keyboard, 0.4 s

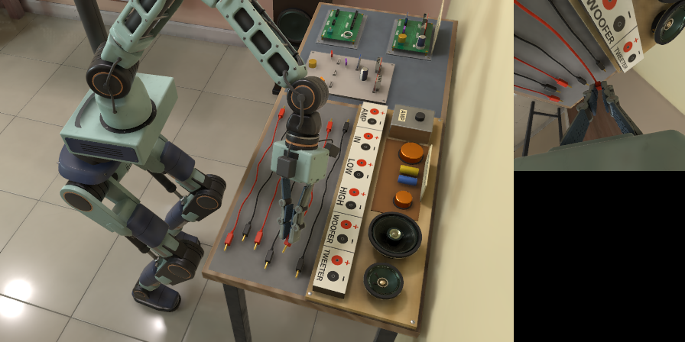R 28 858 546, -14 84 -52, 76 -25 -60, 11. Base. Camera 1801, -4 77 64, 100 5 0

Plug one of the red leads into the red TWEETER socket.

> d9 r23 s4 i6 e9 l12 x11
